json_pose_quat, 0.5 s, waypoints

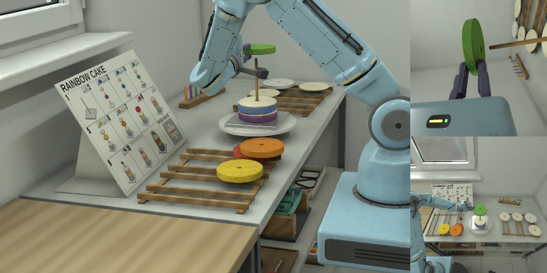R 468 -283 247, -20 -98 7, -1 -7 -100, 18. Base. Camera -21 1301 570, 35 -88 -31, -94 -35 -5
{"arm": {"position": [0.468, -0.283, 0.247], "rotation": [0.071, -0.069, -0.678, 0.728], "gripper": 0.018}, "base": [0.000, 0.000, 0.000]}

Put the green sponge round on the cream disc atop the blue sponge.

{"arm": {"position": [0.468, -0.283, 0.187], "rotation": [0.070, -0.069, -0.691, 0.716]}}
